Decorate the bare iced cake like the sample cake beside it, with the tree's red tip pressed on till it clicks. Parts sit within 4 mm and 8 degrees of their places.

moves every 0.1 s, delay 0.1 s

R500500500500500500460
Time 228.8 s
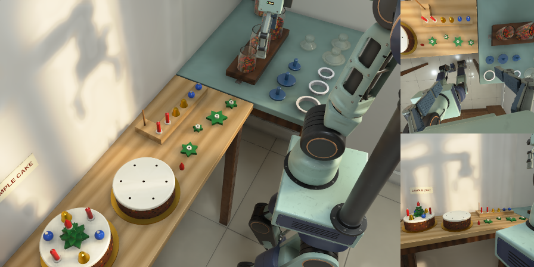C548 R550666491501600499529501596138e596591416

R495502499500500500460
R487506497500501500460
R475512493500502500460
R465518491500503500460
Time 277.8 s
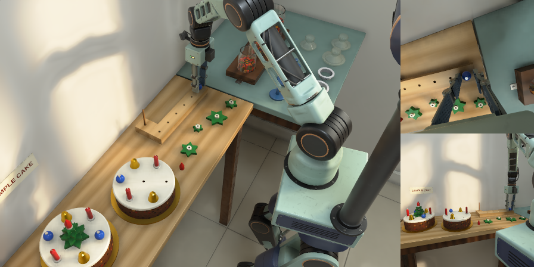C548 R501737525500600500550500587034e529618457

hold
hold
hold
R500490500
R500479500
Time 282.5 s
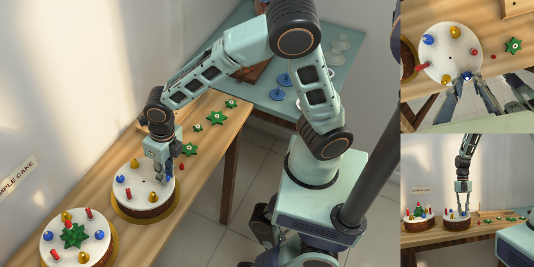C548 R478726415500600500550500587025e543597406

R500505500
hold
R500501500
R500500500
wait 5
R500500500500500500511
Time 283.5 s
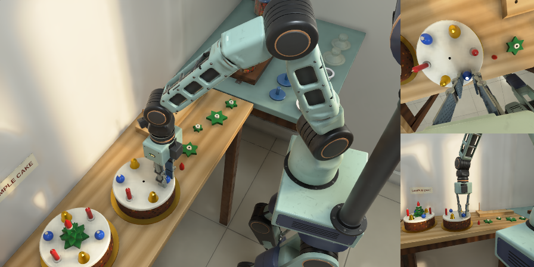C548 R478728415500600500550500587025e542598406

hold
hold
hold
hold
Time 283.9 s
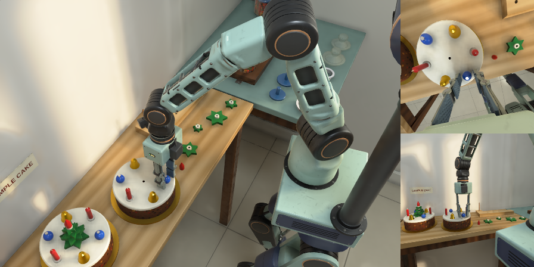C548 R478728415500600500550500587036e542598406

hold
R500490500
R500480502
R498471508
R494468517500500500480
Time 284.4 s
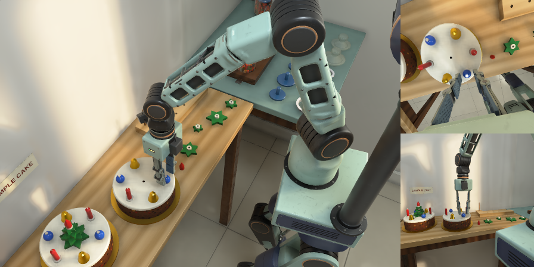C548 R478722415500600500550500587036e545596407

R489476531
R485486543
R484495548500500500500
R483497550501500501500
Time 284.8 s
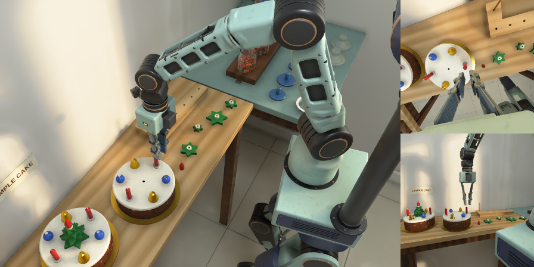C548 R473713430500600500550500587016e546596411

R483499550
R483501550501500502500
R483502549501500502500
R484503549502500502500
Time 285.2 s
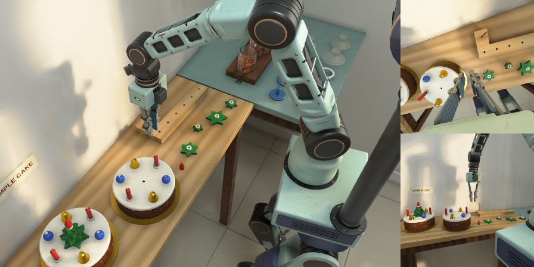C548 R465712452498600500550501587016e537600416

R484505547
R485506544501500502500
R488507537
R491507528
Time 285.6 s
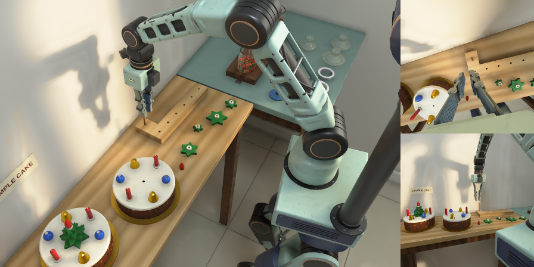C548 R458715472496600502550500587016e528606425

R494507517501500501500
R497506509
R499504504
R499502502
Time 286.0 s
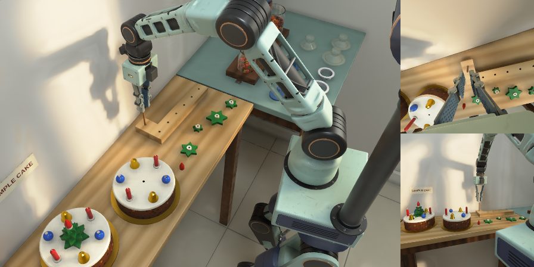C548 R456718478496600502549500587016e523610429

hold
hold
hold
R499509501
R498518503
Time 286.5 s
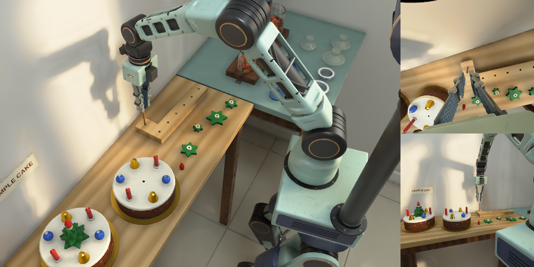C548 R456718478495600502549500587016e523610429

R499521502
R499515501
R500508500
R500503500
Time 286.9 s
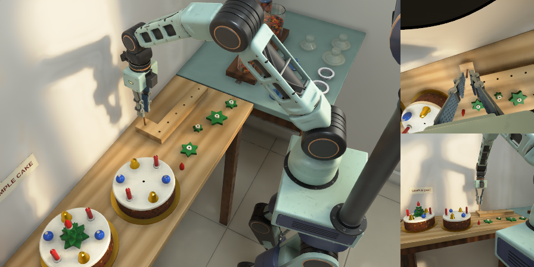C548 R455725479496600502549500587016e520613431

hold
hold
R500500500500500500484
hold
hold
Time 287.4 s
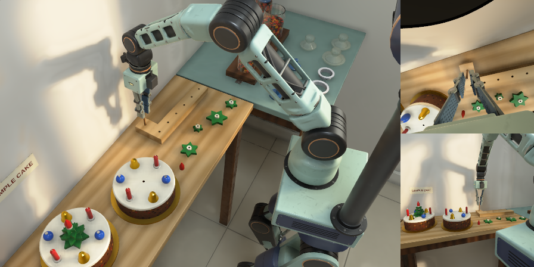C548 R455726479495600502549500587016e520613431

hold
hold
hold
hold
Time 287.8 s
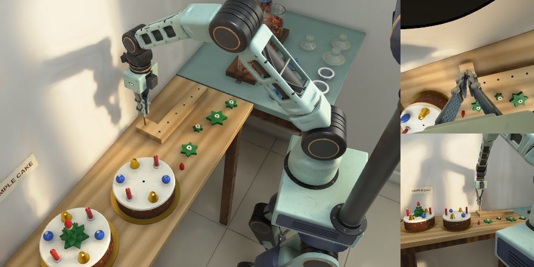C548 R455726479495600502549500587005e520613431

hold
R500491500
R500479499
R500465498
R501459493
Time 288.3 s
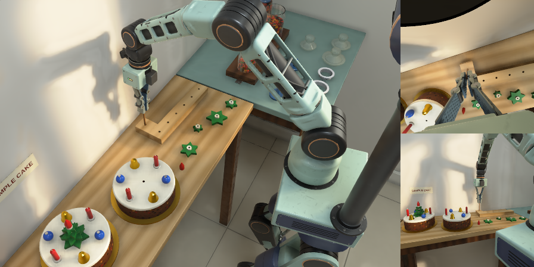C548 R456720479495600502549500587005e522612430

R502465476
R504479459e516484475
R504489449e516486473
R504493448
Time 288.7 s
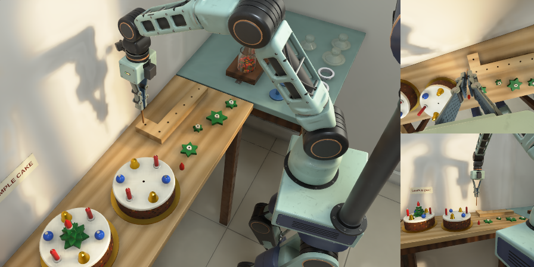C548 R457707466495600503550500587005e529605424

R505496448
R505498448
R505500447
R504501447
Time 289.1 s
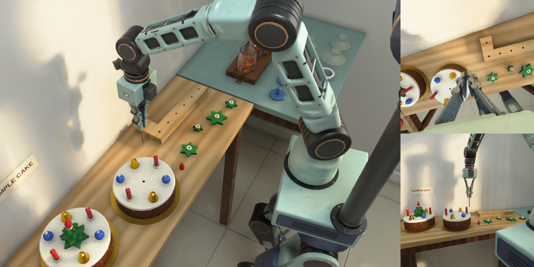C548 R459705443495600503550500587005e537600415

R504502450
R504503454
R504505461
R503506470
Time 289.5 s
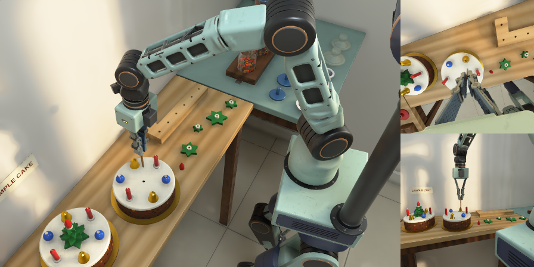C548 R461707422495600503550500587005e542598408

R502507481
R501507490
R500504495
R500502498
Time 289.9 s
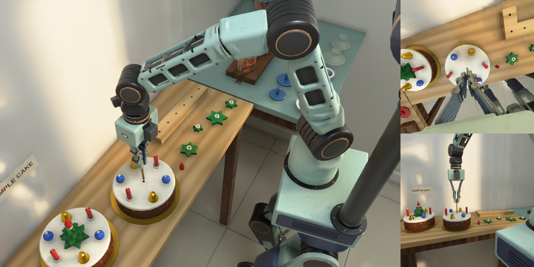C548 R462710415495600503550500587005e542598406

hold
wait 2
R499500500
R499501500
R499503500
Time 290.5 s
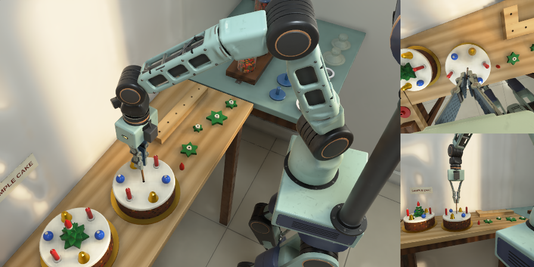C548 R461710415495600502550500587005e542598406

R500505500
R500506500
R500505501
R500505501
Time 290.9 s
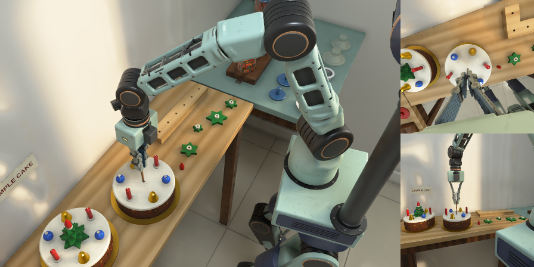C548 R461712415495600502550500587005e541598405

R500506500
R500506500
R500506500
R500506500
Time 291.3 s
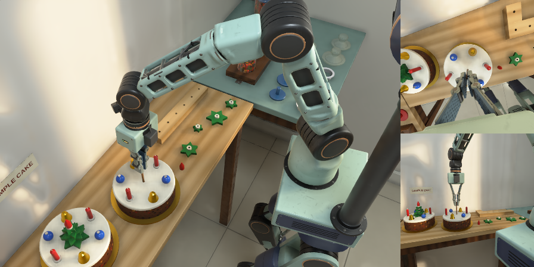C548 R461714415495600502550500587005e540599405

R500505500
R500505500
hold
R500502500
